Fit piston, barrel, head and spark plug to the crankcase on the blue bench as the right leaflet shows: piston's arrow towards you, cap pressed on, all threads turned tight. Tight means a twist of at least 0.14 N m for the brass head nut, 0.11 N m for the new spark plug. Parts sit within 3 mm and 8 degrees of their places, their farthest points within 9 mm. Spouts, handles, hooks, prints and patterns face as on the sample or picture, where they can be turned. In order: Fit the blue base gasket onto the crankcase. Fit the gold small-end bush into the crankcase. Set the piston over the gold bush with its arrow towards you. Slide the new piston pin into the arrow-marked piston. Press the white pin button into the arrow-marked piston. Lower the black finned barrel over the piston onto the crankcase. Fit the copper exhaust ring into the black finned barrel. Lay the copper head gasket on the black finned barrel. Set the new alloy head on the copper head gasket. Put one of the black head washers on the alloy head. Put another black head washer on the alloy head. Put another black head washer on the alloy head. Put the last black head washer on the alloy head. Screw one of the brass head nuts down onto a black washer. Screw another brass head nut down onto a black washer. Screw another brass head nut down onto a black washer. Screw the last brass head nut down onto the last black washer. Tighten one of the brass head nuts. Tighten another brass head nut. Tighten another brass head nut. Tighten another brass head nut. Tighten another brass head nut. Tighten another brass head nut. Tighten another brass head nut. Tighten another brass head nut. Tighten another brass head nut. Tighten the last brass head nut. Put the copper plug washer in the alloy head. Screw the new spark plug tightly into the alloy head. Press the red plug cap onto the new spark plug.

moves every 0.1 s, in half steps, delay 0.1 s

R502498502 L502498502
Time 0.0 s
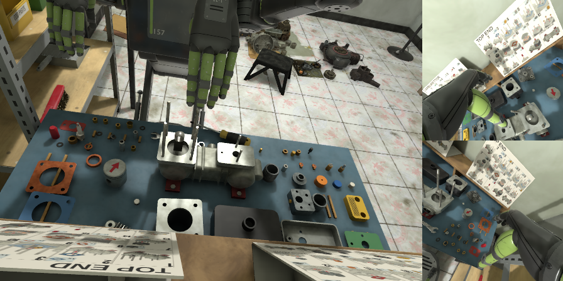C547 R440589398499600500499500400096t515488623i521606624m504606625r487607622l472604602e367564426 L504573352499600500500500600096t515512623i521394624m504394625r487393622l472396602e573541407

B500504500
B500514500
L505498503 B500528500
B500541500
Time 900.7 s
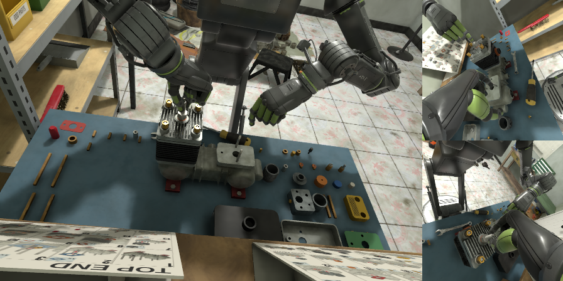C547 R501602367499600501592500538000t510538623i518556625m506544566r490541558l479541553e426543408 L556620380500600501595500531039t515490624i515416625m507457574r490460566l479461560e640598420

R498498502500596498500m500501498r499501499
R498498502500590498500e474462544
R498498502498578500500t511522491r500501499
R499498504498568500500e498454521
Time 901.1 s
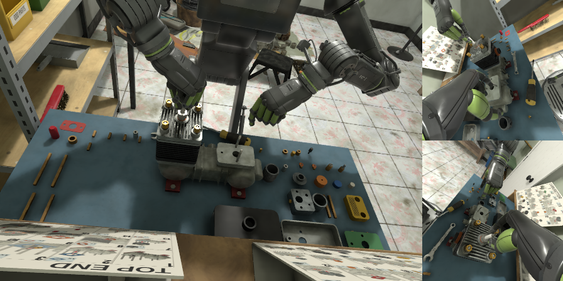C547 R500602367500600501596500470000t511538623i518556625m506545563r490542557l478541551e419536418 L555620380500600501595499531039t515490624i515416625m507457574r490460566l479461560e640598420

R499498504500564500500t512522491m500500499r500501499l500501500
R499500506500560500500e499490506
R499500506500560500500e494522499
R501500506500562500500e494536491
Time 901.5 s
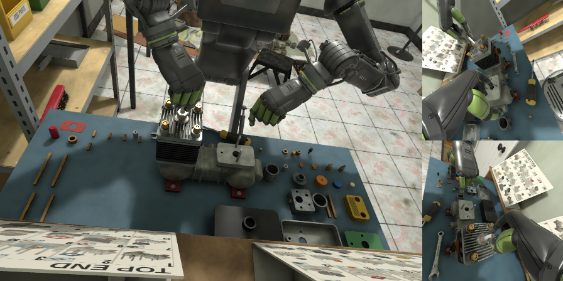C547 R500602366499600500575501434000t512537624i518556625m506545563r490543556l478542551e419532420 L556620380500600501595499531039t515490624i515416625m507457574r490460566l479461560e640598420

R501500506500572500500e506544476
R501500506500588500500t512523490
R503500506500598500500
R503500506500600502500
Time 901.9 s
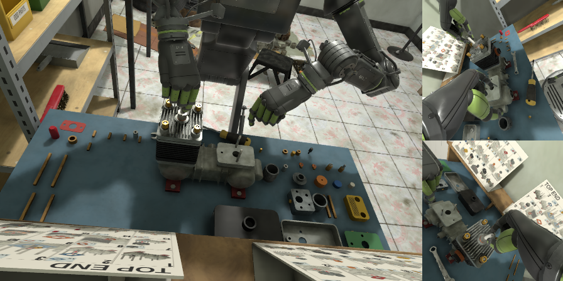C547 R499602366500600500520500402000t514537624i518556625m506545562r490543556l478542551e424539412 L555620380500600501595499531039t515490624i515416625m507457574r490460566l479461560e640598420

R505500505498572502500
R505498503498530502500
R505498503500506500500
hold
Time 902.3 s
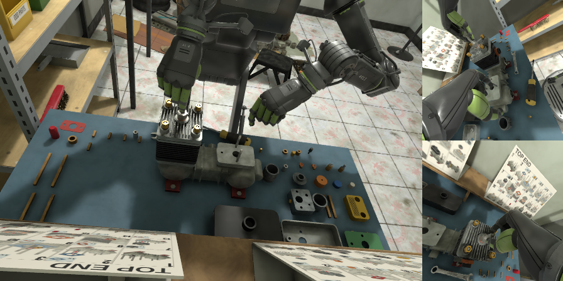C547 R499602367500600499479499402000t515537624i518556625m506545562r490543556l478542551e430538405 L555620380500600501595499531039t515490624i515416625m507457574r490460566l479461560e640598420

Rt509521491i502479490
Rt504510497i500490497
Rt500499500i500501500
R505500503500470500500t500498500i500502500
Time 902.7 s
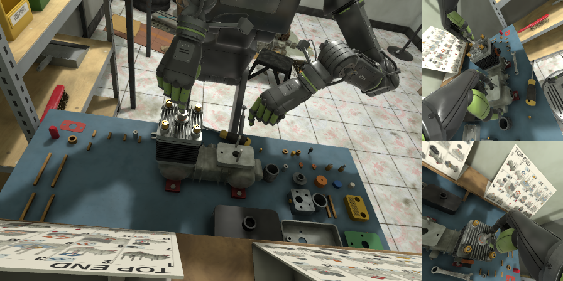C547 R499602367500600499478499402000t515537624i517556626m506545562r490543556l478542551e431538405 L555620380500600501595499531039t515490624i515416625m507457574r490460566l479461560e640598420

R502500502502428500500t501496500i501504500
R498498502500406500500t501495500i499505500m500500502r500498502l500499501
R498498502498402500500i498505499m500498507r500498506l501498505e451496561
R500498502500410500500m500499508r500500505l500499503e476468542
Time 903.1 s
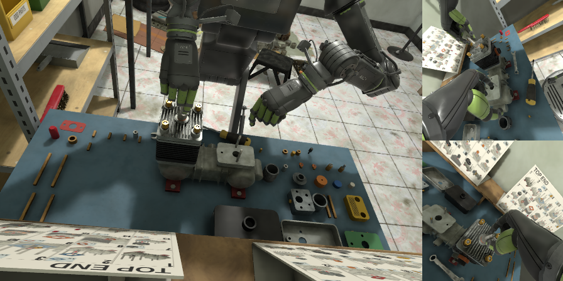C547 R500602367499600500531500405007t515531624i517562626m506545564r490541557l478541552e420540416 L556620380500600501595500531039t515490624i515416625m507457574r490460566l479461560e640598420

R502496500500422498500i499501500m500499507r500500503l501499505e491468524
R502496500500432498500m500500505r500500502l501499504
R500496500500436500500m500500502r500500502
R500498502498434500500m500500502r500500502l500500502
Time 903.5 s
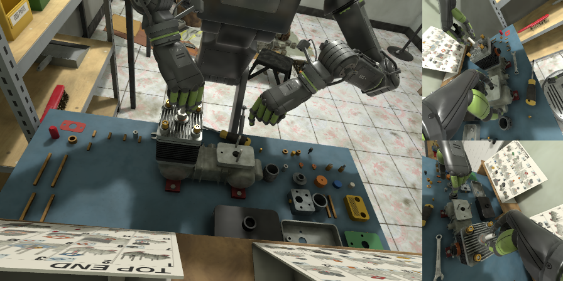C547 R500602367500600501574501433009t515530624i516564625m506543572r490541562l479540557e418536420 L555620380500600501595499531039t515490624i515416625m507457574r490460566l479461560e640598420

R500498502498434498500r500500502l500500501
R501498504500428500500r500500502
R503498504500418500500
R505498503500408500500r500499501e539522448
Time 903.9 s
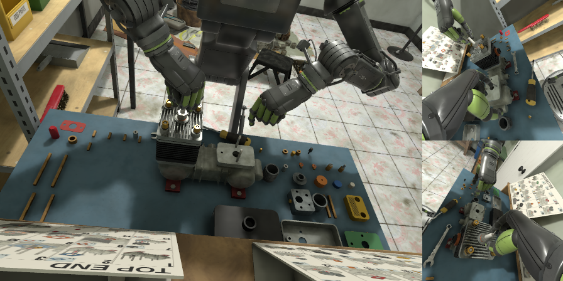C547 R500602367500600500599500485009t515530624i516564626m506543574r490541565l479539559e421543414 L555620380500600501595499531039t515490624i515416625m507457574r490460566l479461560e640598420

R502498502500402500500r500499501
R502496502500398500500e559514437
R503498504500398500500
R503498504498398500500e575504438
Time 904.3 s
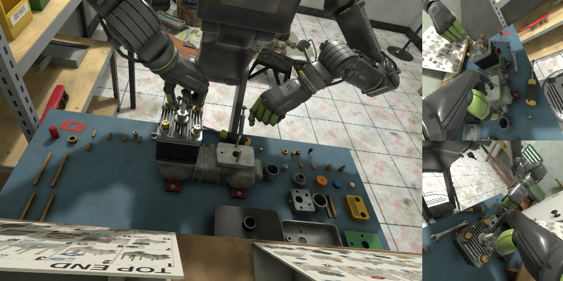C547 R500601367501600500583499556009t515530624i516564626m506543574r490540566l479539559e433546402 L555620380500600501595499531039t515490624i515416625m507457574r490460566l479461560e640598420

R501500504498398502500
R499498504498398502500e576496452
R500498502500398502500
R500498502500412502500e562484472
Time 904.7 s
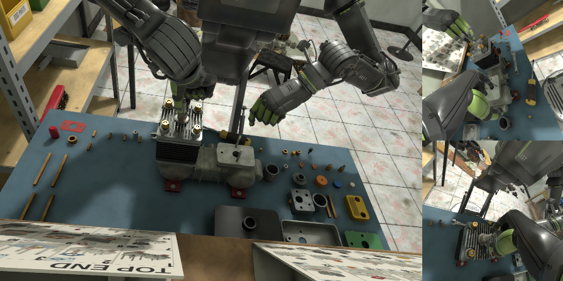C547 R500601367501600500521500598009t515530624i516564626m506543574r490540566l479539559e448546392 L556620380500600501595499531039t515490624i515416625m507457574r490460566l479461560e640598420

R498498502498450502500
hold
R496500503500498500500
hold
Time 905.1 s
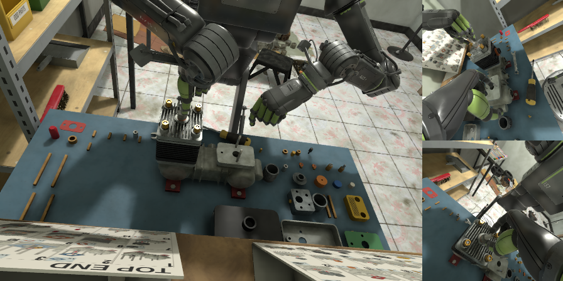C547 R501601367500600500489500599009t515530624i516564626m506543574r490540566l479539559e452543390 L556620380500600501595500531039t515490624i515416625m507457574r490460566l479461560e640598420

hold
Rt500504500i500495500
hold
Rt500504500i500494500
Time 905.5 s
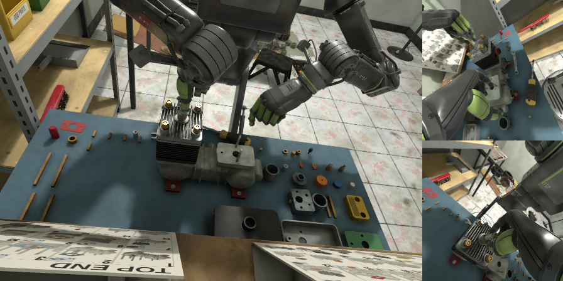C547 R500601367500600501489500599006t515532624i516561626m506543574r490540566l479539559e453544390 L556620380500600501595499531039t515490624i515416625m507457574r490460566l479461560e640598420

Rt500504500i501494500
Ri500499499
Ri500500499
Rt500507498i501489497m500500499r500500499
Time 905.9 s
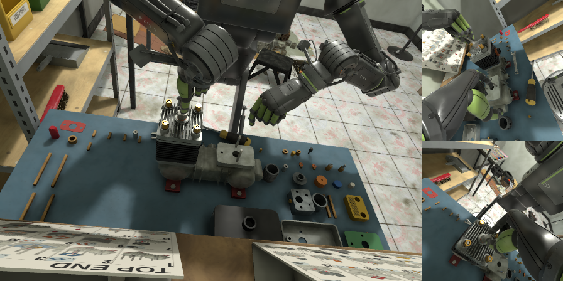C547 R500601367500600500489500599001t515535624i516559626m506543574r490540566l479539559e453544390 L556620380500600501595500531039t515490624i515416625m507457574r490460566l479461560e640598420

R500498502500506500500t501516494i503480493m500500497r500500497l500500498
R500498502500540500500t502522491i505473489
R500498502500574500500m500500497r500500497l501500497e457504521
R498498500498590500500t503522491m500500497r500500497
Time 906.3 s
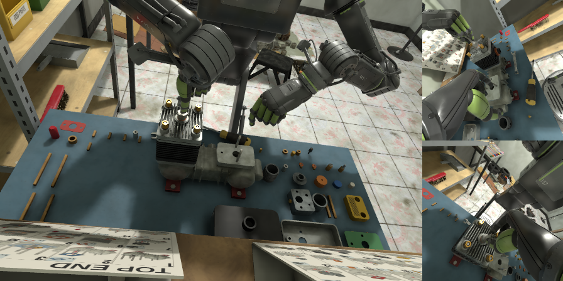C547 R500602367500600501509499600000t515536624i516556626m506543571r490540563l479540557e448544393 L556620380500600501595500531039t515490624i515416625m507457574r490460566l479461560e640598420

R500498500498592500500m500500497r500500497l501501498e438498537
R500498500500592498500m500500497r500500497l500500498
R498498500500592498500e432498550
R498500500500592498500m500500497r500501497l500500498
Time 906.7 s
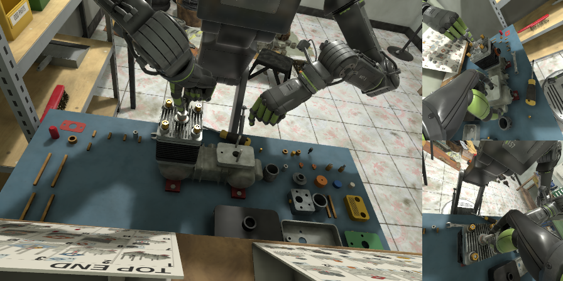C547 R501601367500600500564500576000t514536624i516556626m506543568r490540560l479540555e437544399 L555620381500600501595500531039t515490624i515416625m507457574r490460566l479461560e640598420

R498500500498592500500e443488554
R498498500498592500500m500500497l500501498
R498498500498592500500
R498500500498588500500t505523491m500501498r499501499l500501499e467472547
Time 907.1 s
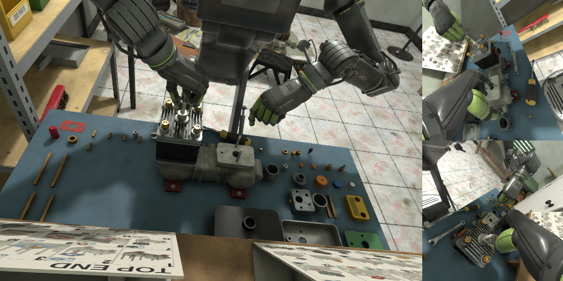C547 R501602367500600501600500508000t514536624i516556626m506544564r490541557l479541552e422541413 L556620381500600501595500531039t515490624i515416625m507457574r490460566l479461560e640598420

R498500502498580500500e479456539
R498498502498556498500
Rt505523490r500502499l500501499e500480508
R500498502500504500500
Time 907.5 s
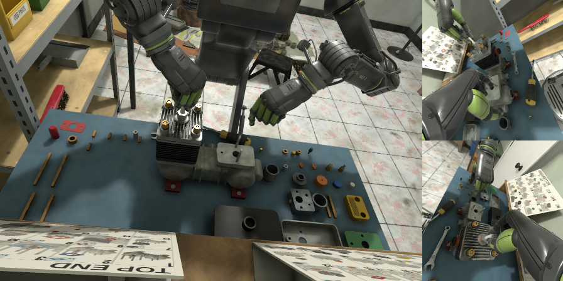C547 R501602367501600500591500460000t514536624i516556626m506545563r490542556l478541551e419534419 L556620380500600501595499531039t515490624i515416625m507457574r490460566l479461560e640598420

hold
hold
R498498502500518502500
R498500502500542502500
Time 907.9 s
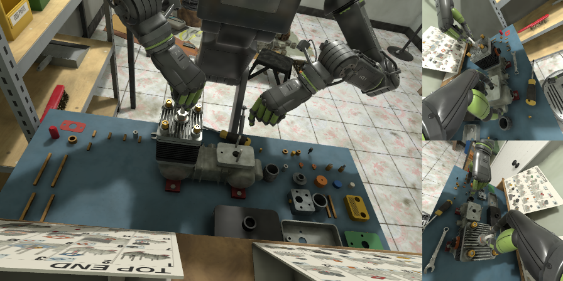C547 R501602367500600500591500458000t514536624i516556626m506545563r490543556l478542551e420533419 L555620380500600501595499531039t515490624i515416625m507457574r490460566l479461560e640598420

R499500504500556502500e501486506
R499500504500562500500e496514501
R499500504500566500500e495534493
R498500502500554500500
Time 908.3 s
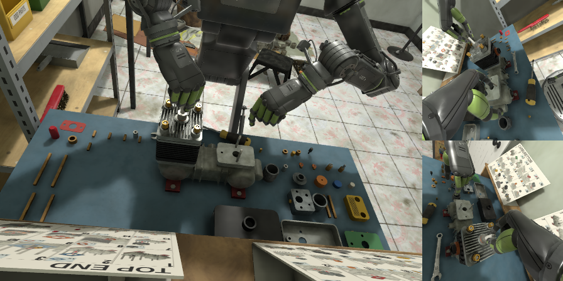C547 R500602367500600500565500424000t514536624i516556626m506545563r490543556l478542551e419534419 L556620380500600501595499531039t515490624i515416625m507457574r490460566l479461560e640598420

R500500502500528500500t506523491
hold
R501500504500502500500
hold
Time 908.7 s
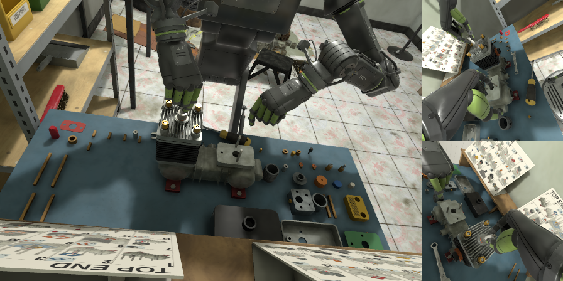C547 R500602366500600500550500413000t514536624i516556626m506545563r490543556l478542551e420535418 L556620380500600501595499531039t515490624i515416625m507457574r490460566l479461560e640598420

hold
R499500504500534502500
R499500504500570502500
R501500504500582500500
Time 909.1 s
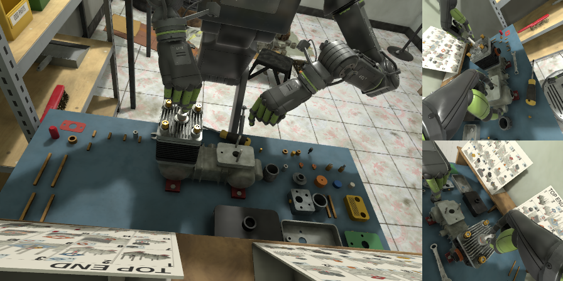C547 R500602367500600500540500409000t515536624i516556626m506545563r490543556l478542551e421535417 L555620380500600501595499531039t515490624i515416625m507457574r490460566l479461560e640598420

R501498504500578500500t507523490i504476489e552488445
R501498504500550500500
hold
hold
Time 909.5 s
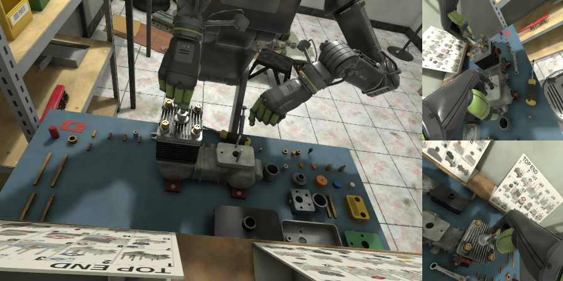C547 R500602366500600499489499401000t512536624i518555626m506545563r490543556l478542551e430533407 L556620380500600501595500531039t515490624i515416625m507457574r490460566l479461560e640598420

Rt511523490
Rt508518493i501482492
Rt503506498i500494498
Rt500499500i502501500
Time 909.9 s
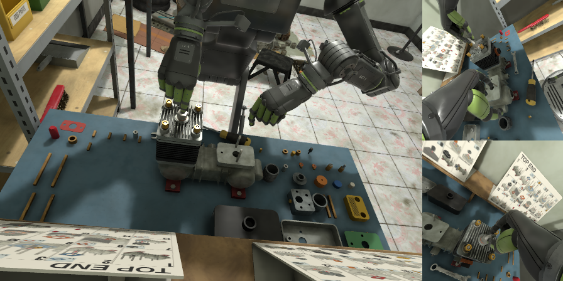C547 R500602366500600499489499401000t512536624i516556626m506545563r490543556l478542551e430533407 L555620380500600501595499531039t515490624i515416625m507457574r490460566l479461560e640598420

Rt500497500i501503500
R498500502500496500500t500495500i501504500
R498502502500468498500t502488500i499513499m500501503r500498504l500498503
R498504502501438494500t502492500i498512499m500499504l501497505
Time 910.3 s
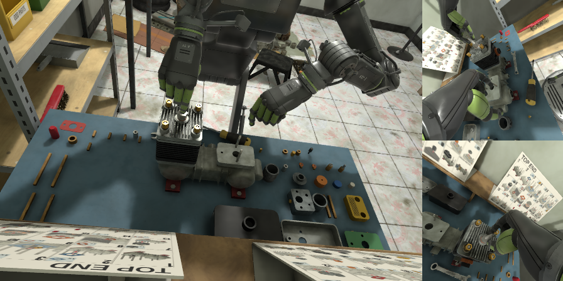C547 R500602367500600499490499400004t512533624i517559626m506545563r490543556l478542551e429534407 L556620380500600501595499531039t515490624i515416625m507457574r490460566l479461560e640598420

R498504500501426494500t502495501i498507500m500500506r500498507l501498506e450516555
R498504500501424494500i499501500m500500506r500500504
R500502500503428493500m500500506r500500503l500500504
R500502498503436493500t501500500i500499500m500500502r500500502l500500502
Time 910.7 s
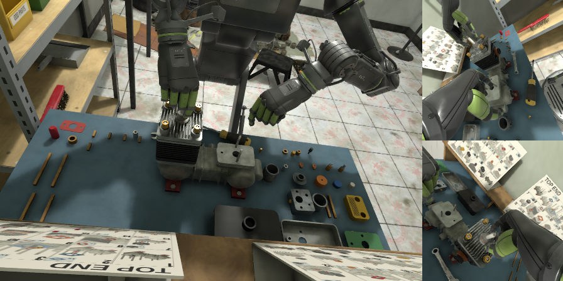C547 R500604367503600502540501408018t514524624i515570626m506544569r490541563l479539557e420537417 L555620381500600501595499531039t515490624i515416625m507457574r490460566l479461560e640598420

R500502498503440493500m500500502r500500502
R502502500503440495500r500500502l501500501
R502502500504438497500e503532485
R502504502504432497500m500500501r500499501
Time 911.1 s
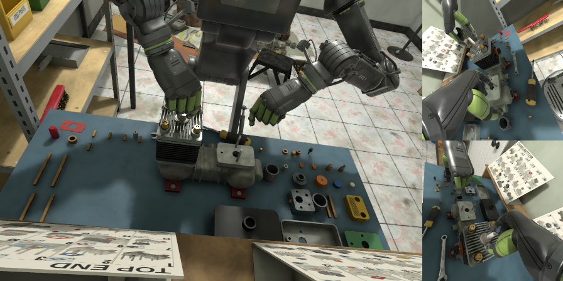C547 R500605367505600508578501437017t515525625i515569626m507544573r490541565l478539559e418539419 L555620380500600501595499531039t515490624i515416625m507457574r490460566l479461560e640598420

R502504502506426497500
R504504501506424497500
R504504501506422497500
R504504501506422499500e555514440
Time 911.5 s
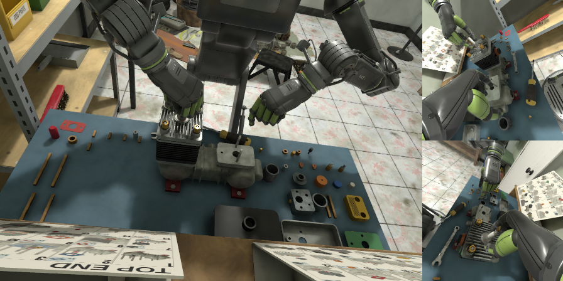C547 R500606367501599514600500493017t515525625i515569626m507544574r490540566l479539560e424548409 L555620380500600501595499531039t515490624i515416625m507457574r490460566l479461560e640598420

R504504501506422501500
R505504503507422503500
R505504503507426505500
R503502504503452504500
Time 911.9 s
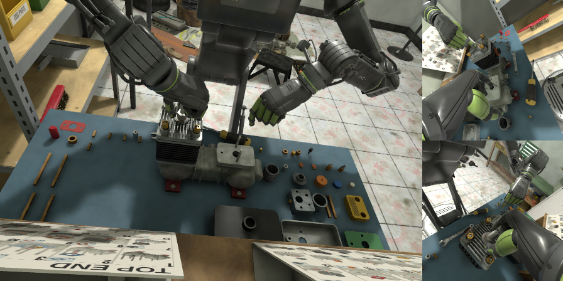C547 R501607367493598517590499543017t515524625i515569626m507544574r490540566l479539560e435550400 L555620380500600501595499531039t515490624i515416625m507457574r490460566l479461560e640598419

hold
hold
hold
hold
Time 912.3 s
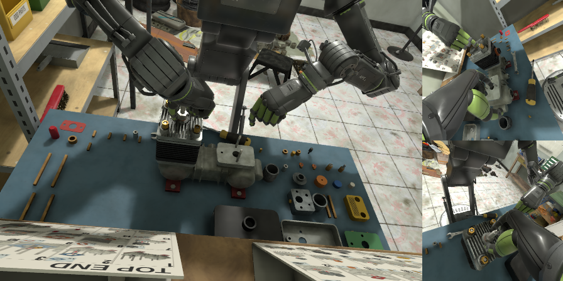C547 R501607367488598516579499561017t515524625i515569626m507544574r490540566l479539560e441551396 L556620380500600501595500531039t515490624i515416625m507457574r490460566l479461560e640598420

R500500500t500505500i500495500
hold
Rt500505500i500494500
Rt500505500i500494500
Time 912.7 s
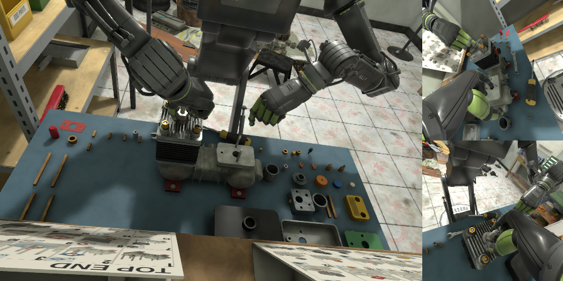C547 R501607366488598516579500561011t515529625i516565626m507544574r490540566l479539560e441551396 L556620380500600501595499531039t515490624i515416625m507457574r490460566l479461560e640598420

Rt500504500i500494500
Rt501511497i502488496
Rt504534484i507466482m500499498r500500498l500500498
Rt508551467i512452464m500500497r500500497
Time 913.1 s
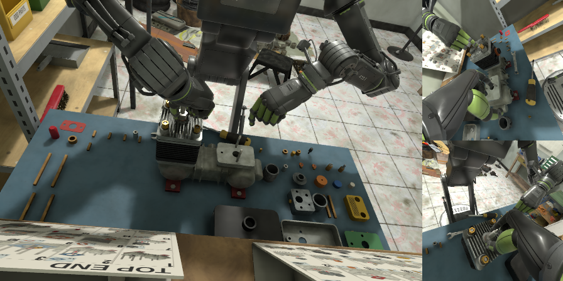C547 R501607367488598516579500561007t515531625i516562626m507544574r490540566l479539560e441551396 L556620380500600501595499531039t515490624i515416625m507457574r490460566l479461560e640598420

Rt510554460i514449457m500500497r500500497l501500497
R500496502500502500500t510555459i514448456m500500497r500500497
R503496504500518500500t509552461m500500497r500500497l501500497e491492506
R505494505500536500500t509549464i514443456m500500497r500500497
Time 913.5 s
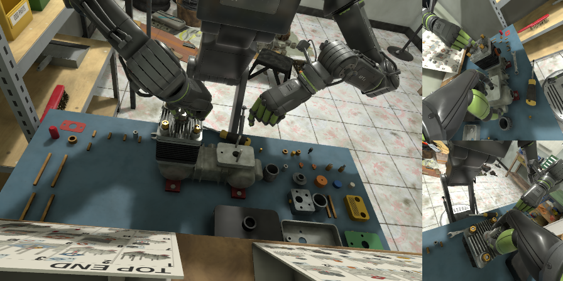C547 R500608366488598517582500557002t514538622i515566624m507544569r490540562l479539556e440550397 L555620380500600501595499531039t515490624i515416625m507457574r490460566l479461560e640598419

R505494505500546500500t510547465m500500497r500500497l500500498
R507494505500548498500i514442455m500500497r500501497l500500498
R507494503500546498500
R508494500500544500500t515546466m500500497l500501498e471492526
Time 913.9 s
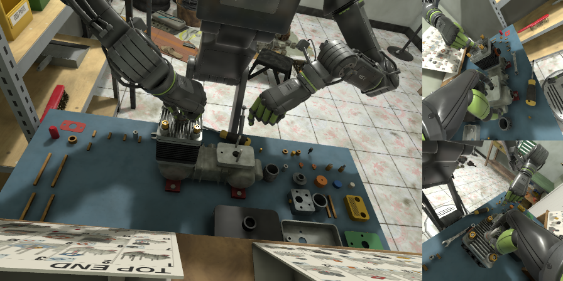C547 R499608367494598520595500530001t509539621i516566624m507544566r491540558l479539553e433550401 L555620381500600501595499531039t515490624i515416625m507457574r490460566l479461560e640598420

R510494500500528500500t517546466r499501498
R510494498498510498500
hold
Rt519546466i513443456m500501499r500502499l500501499
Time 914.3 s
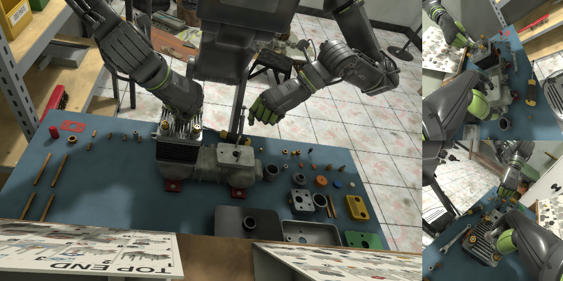C547 R499608367497598521599500514001t507539621i517565624m507544563r490541556l479540552e429550405 L555620381500600501595499531039t515490624i515416625m507457574r490460566l479461560e640598420

Rt515538478i508451470r500501500
Rt505514495i501481494m500500501l500500501
Rt499499500i500501500m500499501r500499500l500499501
Rt500499499i500505500r500499500
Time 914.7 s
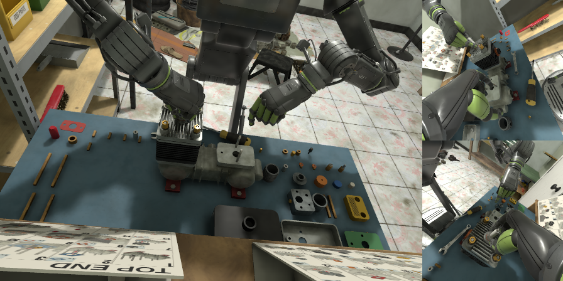C547 R500608367497598521599500514004t507535622i517564624m507544564r490542557l478541552e429550405 L555620381500600501595499531039t515490624i515416625m507457574r490460566l479461560e640598420

Rt500499499i500507500
hold
R501496504500498500500i500501500
R501496504500484500500i500496500
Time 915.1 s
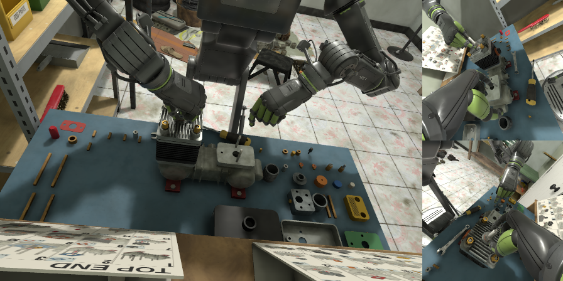C547 R501608366497598521599499514009t507533622i517570624m507544564r490541557l478540552e429549405 L556620380500600501595499531039t515490624i515416625m507457574r490460566l479461560e640598420

R503498504500468500500i500494500
R505498503500460500500
R504498501500460500500t501500499
R502498502500460500500e537496472
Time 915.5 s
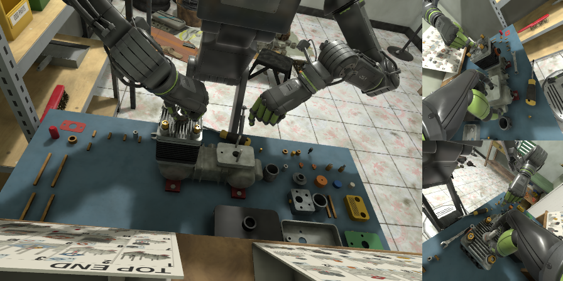C547 R500607366492598519591499541007t507532622i517565625m507544564r490541557l478540552e435551400 L555620380500600501595499531039t515490624i515416625m507457574r490460566l479461560e640598420

R503498504500462500500t500502499
R503496504500478502500t500503499
R501498504
R499498504500498500500t501505498
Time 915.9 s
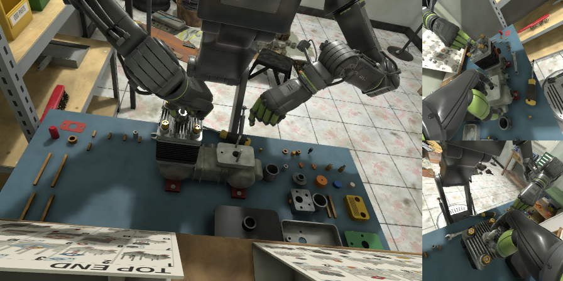C547 R501607366489598518583499556007t507532621i517565625m507544564r490541557l478540552e440550396 L556620380500600501595499531039t515490624i515416625m507457574r490460566l479461560e640598420

Rt502505498
Rt502506498
Rt504498500i500504500m500500502r500500502l501500501
Rt507493502i499506501m500499506r500500504l501499504
Rt510491503i499506501m500499507r500499503l501499503
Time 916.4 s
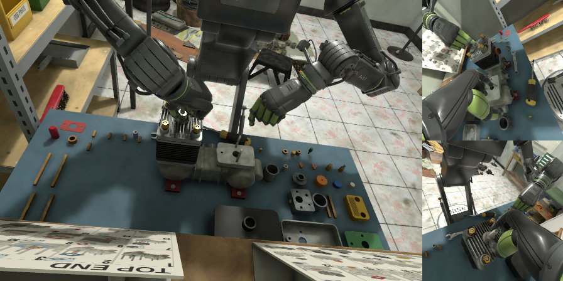C547 R500607366489598518582499557007t507533620i517566625m507544564r490541557l478540552e440550397 L555620380500600501595499531039t515490624i515416625m507457574r490460566l479461560e640598420

R500498502t509492503m499500506r500499506
Rt502494502i499502500m499501504l500500502
Rm500501503r500500504
Rm500500502l500500502
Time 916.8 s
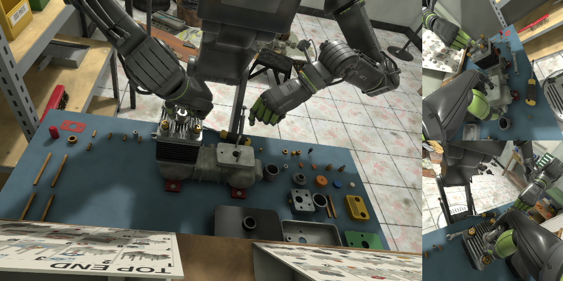C547 R501607366489598518582499557021t517522624i516572625m506543572r490540564l478539556e440550396 L556620380500600501595499531039t515490624i515416625m507457574r490460566l479461560e640598420

Rr500500502l500500502
Rr500500501
Rl501500502
hold
Rt500504500i500495500
hold
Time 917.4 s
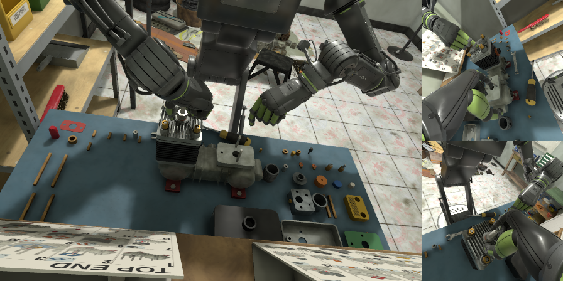C547 R501607366489598518582499557021t516522624i515572625m506543574r490540566l479539559e440550396 L556620380500600501595499531039t515490624i515416625m507457574r490460566l479461560e640598420

Rt500504500i500495500
Rt500503501i500495500
Rt500503501i500495500
Rt499504500i500495500
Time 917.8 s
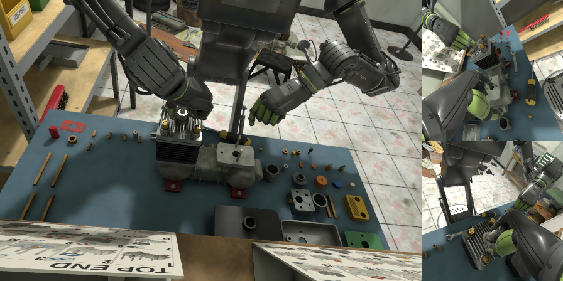C547 R501607366489598518582499557013t516526625i516565626m506543574r490540566l479539560e440550396 L556620380500600501595499531039t515490624i515416625m507457574r490460566l479461560e640598420

Rt499506500i500494500
Rt500506500i500499500
Rt500505500
Rt501509497i502488496m500500499r500500499l500500499
Rt501517494i503478493m500500497r500500497l500500497
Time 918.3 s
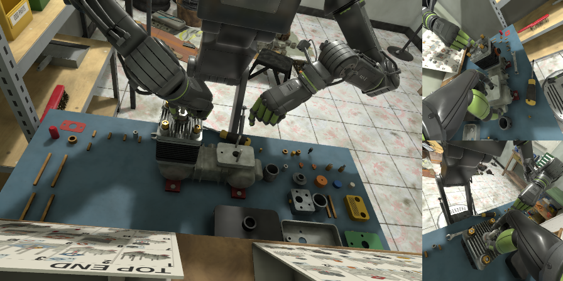C547 R501607366489598518582499557006t515532625i516563626m506543573r490540565l479539559e440550396 L555620380500600501595499531039t515490624i515416625m507457574r490460566l479461560e640598420

Rt503524490i505472488
R500498502498504500500m500500497r500500497l501500497
R498498502498516500500t503525490i505474489m500500497r500500497
R498496500500526500500m500500497r500500497l501501498
R498496500500532500500m500500497r500500497l500500498
